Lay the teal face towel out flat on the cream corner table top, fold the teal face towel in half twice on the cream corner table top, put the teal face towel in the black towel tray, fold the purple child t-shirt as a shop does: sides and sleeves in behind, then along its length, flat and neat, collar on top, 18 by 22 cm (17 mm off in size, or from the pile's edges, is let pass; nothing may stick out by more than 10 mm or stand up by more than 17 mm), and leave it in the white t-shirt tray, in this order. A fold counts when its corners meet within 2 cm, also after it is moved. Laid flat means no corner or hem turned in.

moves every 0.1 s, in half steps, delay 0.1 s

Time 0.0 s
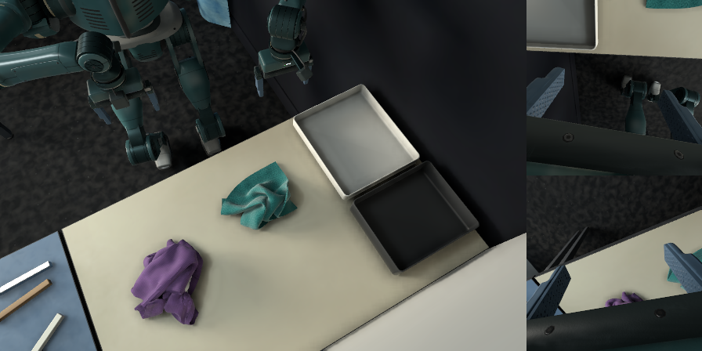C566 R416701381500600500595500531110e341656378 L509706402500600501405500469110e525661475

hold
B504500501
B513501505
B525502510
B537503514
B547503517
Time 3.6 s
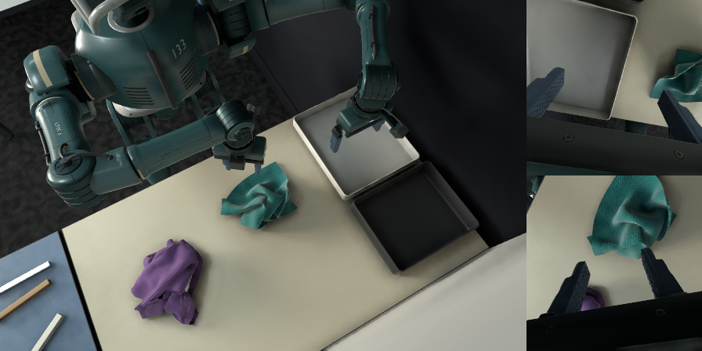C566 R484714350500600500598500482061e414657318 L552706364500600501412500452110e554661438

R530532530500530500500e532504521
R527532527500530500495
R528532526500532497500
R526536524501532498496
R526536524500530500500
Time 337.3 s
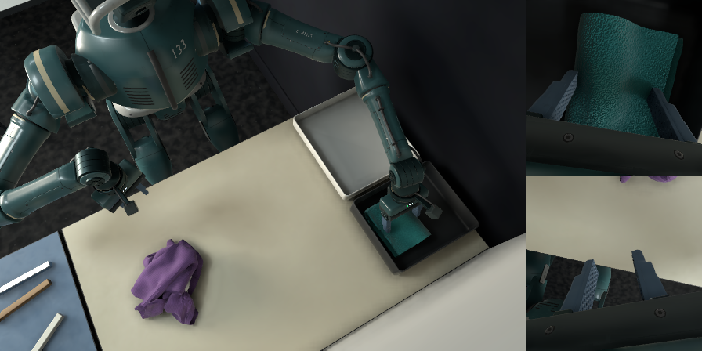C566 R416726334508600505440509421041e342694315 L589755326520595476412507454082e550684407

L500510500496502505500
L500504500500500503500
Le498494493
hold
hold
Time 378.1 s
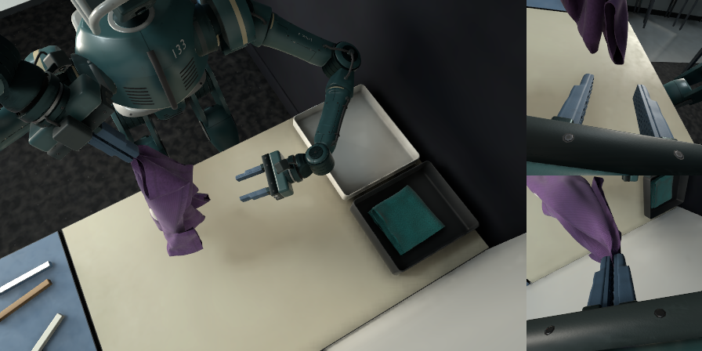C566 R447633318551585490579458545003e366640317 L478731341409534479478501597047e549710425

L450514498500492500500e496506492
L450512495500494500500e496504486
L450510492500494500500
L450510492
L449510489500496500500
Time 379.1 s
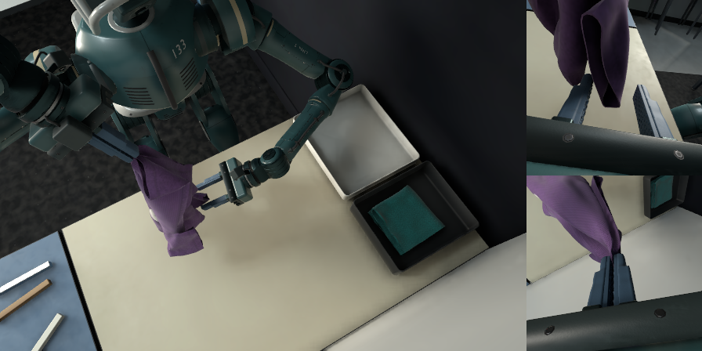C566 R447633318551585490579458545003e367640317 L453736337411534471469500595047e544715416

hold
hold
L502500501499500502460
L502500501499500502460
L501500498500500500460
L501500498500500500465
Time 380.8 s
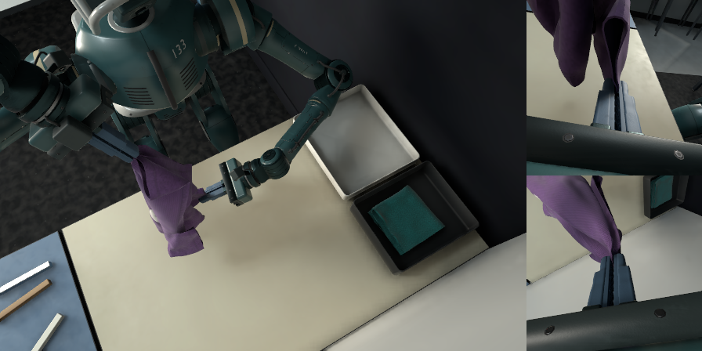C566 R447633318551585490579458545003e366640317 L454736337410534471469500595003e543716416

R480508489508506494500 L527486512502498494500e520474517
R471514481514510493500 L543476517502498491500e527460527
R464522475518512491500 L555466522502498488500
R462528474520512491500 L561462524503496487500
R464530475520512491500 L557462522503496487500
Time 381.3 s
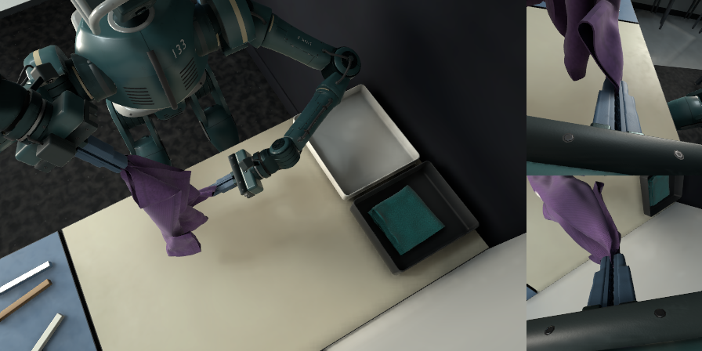C566 R441636315555583494579450535003e359645315 L463731340414540469467502594003e549708422

R467532478522514489500 L556456520501494486500
R470534480523514491500 L553454518501494486500
R474538481525514492500 L553450515501494483500
R480544483525516492500 L549448512500494482500
R487548487528516492500 L546444510501492480500
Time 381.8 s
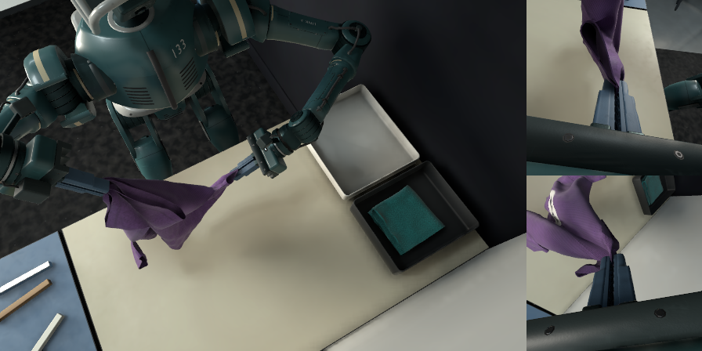C566 R432646308562578504577438513003e346657315 L478718346422552465462505592003e554696432

R492550491528516492500 L540440508501492480500
R496556492528516492500 L540438505499492479500e507456511
R498558493528514492500 L539440503498492480500
R498562493528514495500 L536438501498490480500
R498564493529514496500 L534434500498490477500
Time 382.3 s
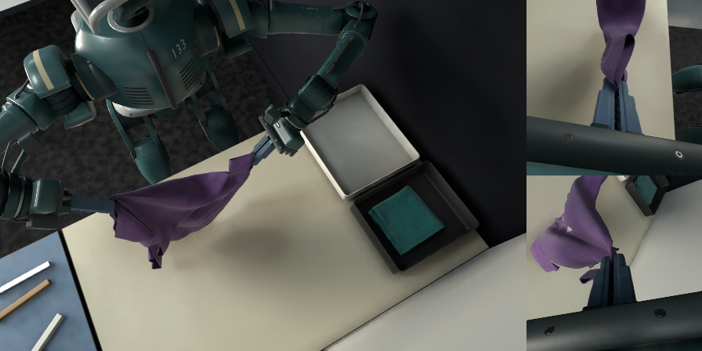C566 R430661306570570513572432484003e336669318 L490702348436566460457513589003e556685436

R497566495529514496500 L533432498496490476500
R497568495529514496500 L531432497495490478500
R499568494529514496500 L527432496495490478500
R501568496529514496500 L524430494495490478500e497456479
R500566497531512497500e479514516 L519428493495490478500
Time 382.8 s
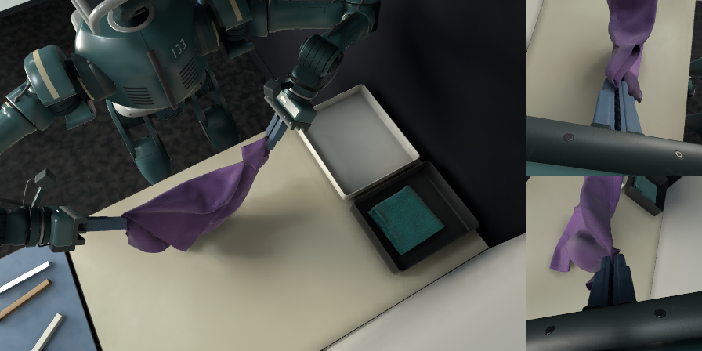C566 R430679304575562523565438456003e328677323 L499683347456576452453526584003e556675432

R500562497530512499500 L513430490494488479500
R507560501530512499500 L509430489492490478500
R516558506531512500500 L507430488492490478500
R528556510532510503500 L506428487493490481500
R538554516530510501500 L503430487493490481500
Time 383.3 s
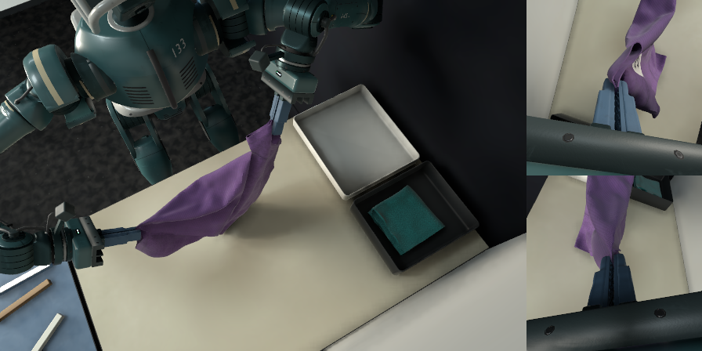C566 R432696304579553531557453433003e325682326 L503663344477580444452541577003e553662424

R548552524530510501500 L503434487493490481500
R551546526527508502500 L500440487491492482500
R555542527526508503500 L499442489491492485500
R557540529524508502500e535516477 L497446487491492485500
R558536530522506502500 L495448488493494486500e475460487
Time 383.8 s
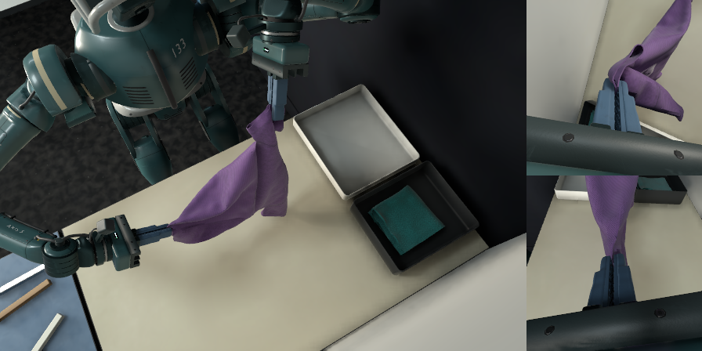C566 R445710310581545538552476418003e332688321 L503645341496578437453554570003e547650416

R558532530520506504500 L493450486492494488500
R560532531520504504500 L490450487492494488500
R558530530520504504500 L490454487492494488500
R548524524516504503500 L492462488492496491500
R534516518512504502522 L492474491495498493500
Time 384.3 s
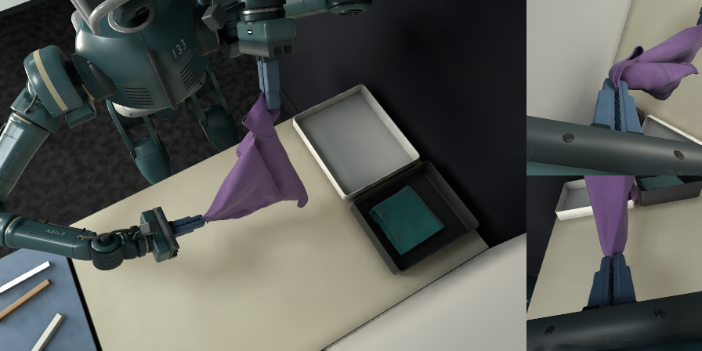C566 R461719319582539543548495413003e343693314 L501631337509573432456564563003e540639412

R516510508 L495486496
R500504500503500500540
R485496493
R475492487500500500537
R460492480
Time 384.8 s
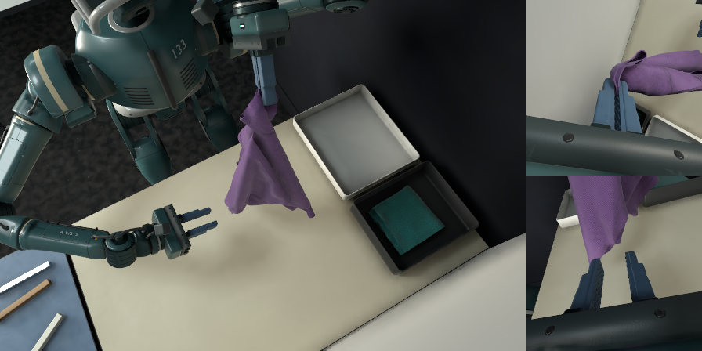C566 R464721320582537544547500412031e346695313 L500628336512572431458566562003e538637410

R446492471
R445492470
R454492475
R473496486
R491500495
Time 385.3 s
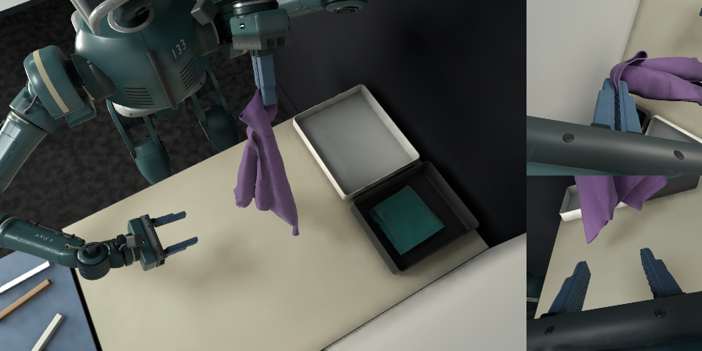C566 R452719314582537543547500412059e337694318 L500628336512572431458566562003e538637410

hold
hold
hold
hold
hold
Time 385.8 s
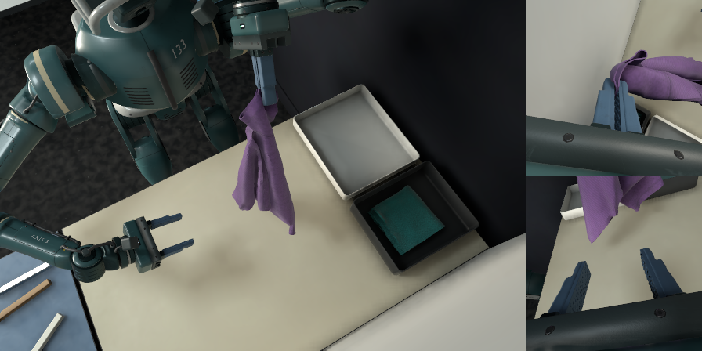C566 R450719313582537544547500412059e336693318 L500628336512572431458566562003e538637410

hold
hold
hold
hold
hold
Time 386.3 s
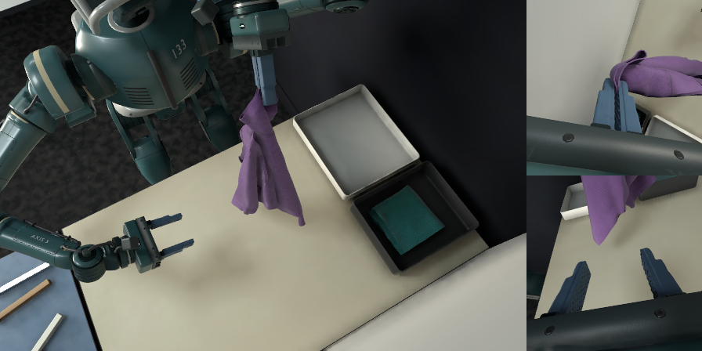C566 R450719313582537544547500412059e336693318 L500628336512572431458566562003e538637410

hold
hold
hold
hold
hold
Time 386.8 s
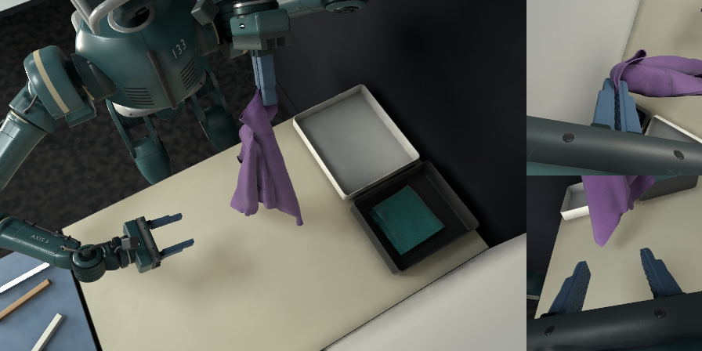C566 R450719313582537544547500412059e336693318 L500628336512572431458566562003e538637410

hold
hold
hold
hold
hold
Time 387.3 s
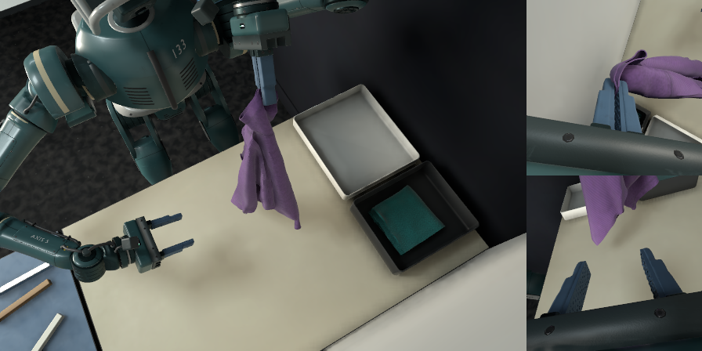C566 R450719313582537544547500412059e336694318 L500628336512572431458566562003e538637410

hold
hold
hold
hold
hold
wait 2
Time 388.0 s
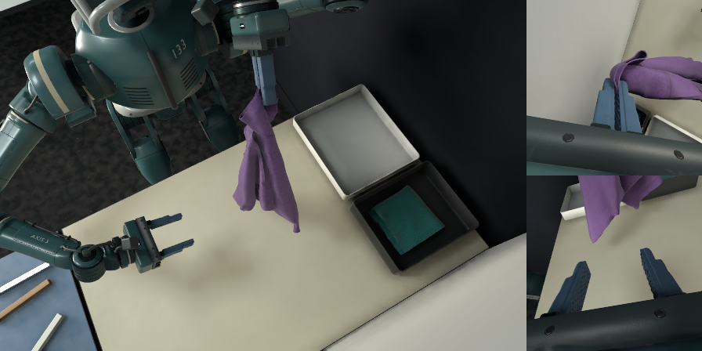C566 R450719313582537544547500412059e336693318 L500628336512572431458566562003e538637410

hold
hold
hold
hold
hold
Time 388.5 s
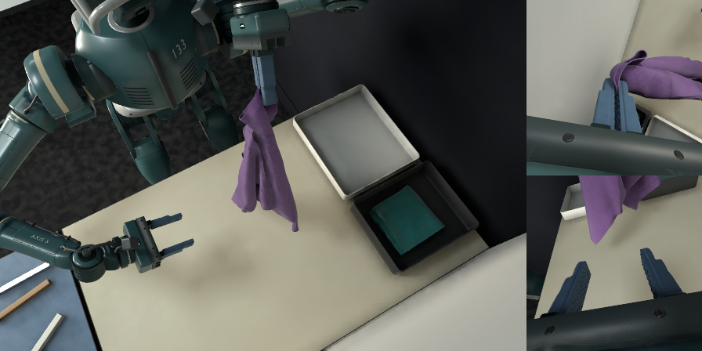C566 R450719313582537544547500412059e336693318 L500628336512572431458566562003e538637410

hold
hold
hold
hold
hold
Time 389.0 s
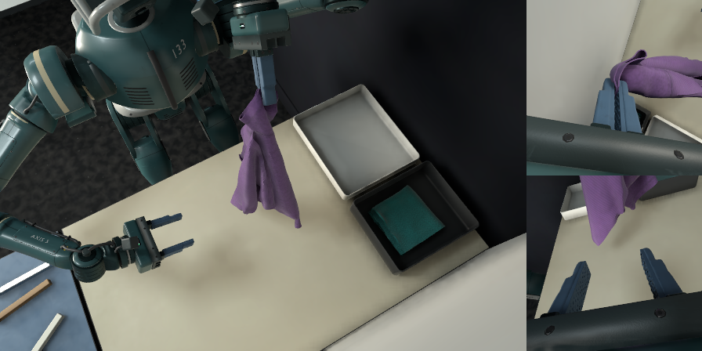C566 R450719313582537544547500412059e336693318 L500628336512572431458566562003e538637410

hold
hold
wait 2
R500496500 L500500500500504500500
R500494500 L500500500500512500500
R499490502500500497500 L500500500500520503500
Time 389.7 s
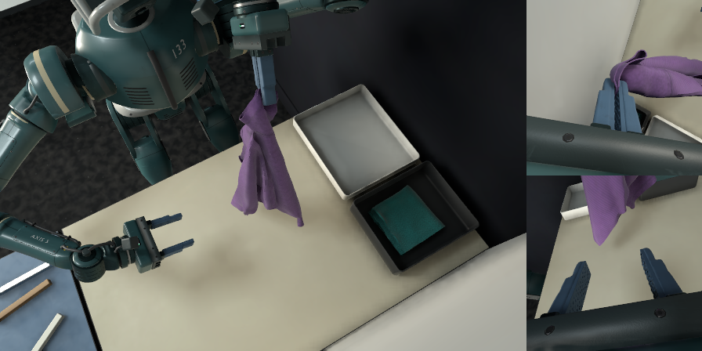C566 R450719313582537544547500412059e336693318 L500628336511572431458566562003e538637410

R500488503500500497497 L501498498500526503500
R500486503501500498500 L501500498500528503500
R503486503501500498500 L500500500499528502500
R503486503501500498500e498492499 L500500500499528502500
R503486503503500497500e498492499 L500500500499528502500
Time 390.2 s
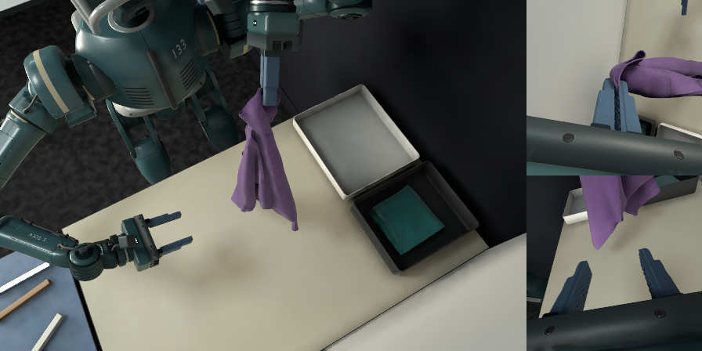C566 R451716313583535544547500412056e336693319 L500628336493572431473566570003e541642411

R503486503 L500498500500528500500
R503486503500500497497 L500500500500528500500e506510499
R503486503500500497500 L497500500498528499500
R502486504503500497496 L500500500498528499500
R503486503 L500500500500528497500
